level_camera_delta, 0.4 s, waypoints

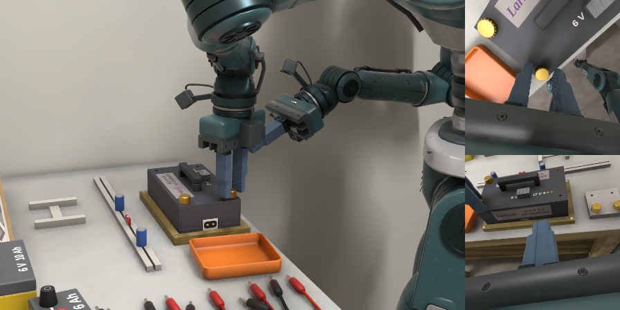R 47 352 1179, -78 47 -42, -48 -1 88, 0. L 8 374 1016, 0 100 1, 62 -1 79, 26. Base. Camera 451, 1 30 95, 100 -3 0

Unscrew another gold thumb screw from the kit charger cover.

R500500500500500500501 L500500500500597501500
